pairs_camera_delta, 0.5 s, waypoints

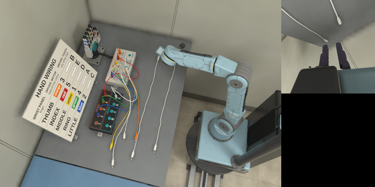R 156 -197 1405, 5 -6 100, -81 -59 0, 20. Base. Camera 1296, 1 -43 -90

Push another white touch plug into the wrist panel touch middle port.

position x=+75 y=-46 z=+68 rotation rx=+14.5 ry=+10.1 rz=-20.4
